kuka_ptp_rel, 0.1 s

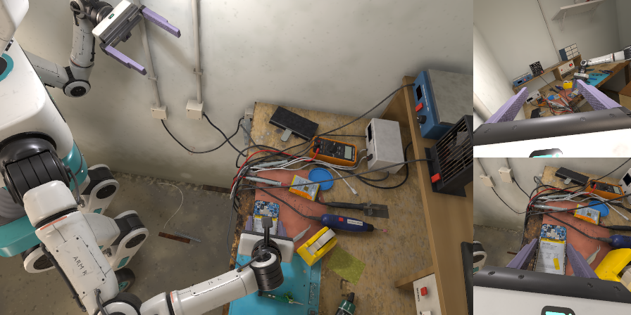R joints -11 68 16 80 -73 70 -67, 460 -504 780, 49 47 -73, 70 -72 1, 76. L joints 32 2 -11 129 -115 79 -27, 425 -48 1090, 32 -94 -7, -93 -30 -23, 128. Torso joints 262. Camera 154 -689 1677, 35 39 -85, 80 -60 6

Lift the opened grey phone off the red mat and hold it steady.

R: PTP_REL {A1 0.35, A2 0.73, A3 0.14, A4 -0.05, A5 0.63, A6 1.02, A7 0.21}
R: GRIP(65.8)
L: PTP_REL {A1 -0.52, A2 -0.26, A3 -1.06, A4 0.50, A5 -1.09, A6 -0.13, A7 0.58}
L: GRIP(104.0)
